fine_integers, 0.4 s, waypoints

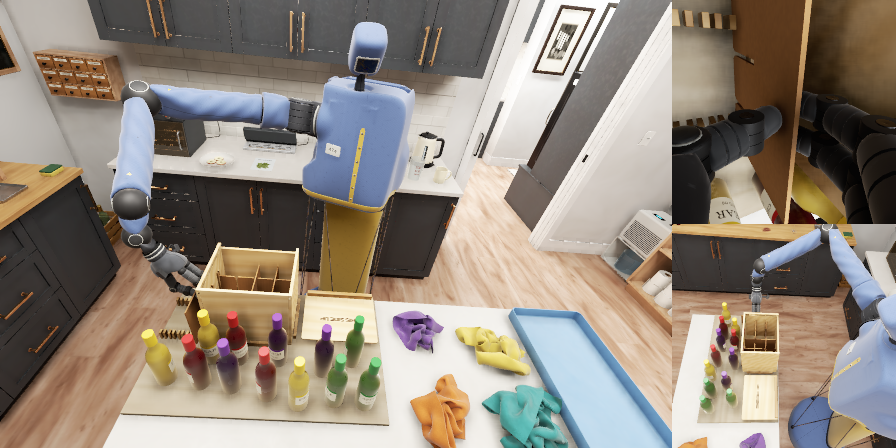R 735 -302 181, -16 46 -87, -30 82 49, 1, tips 0 -13 176, 15 11 177, -15 11 177. Base. Camera 1250 305 1016, -77 -22 -59, -34 94 9
73491,-30240,18137,5133,-29174,-7670,140,0,-1309,17576,1517,1089,17743,-1517,1072,17729,0,0,0

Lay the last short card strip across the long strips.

73732,-30830,20306,5261,-30007,-5075,0,0,-226,17125,1517,352,17457,-1517,338,17432,0,6,2
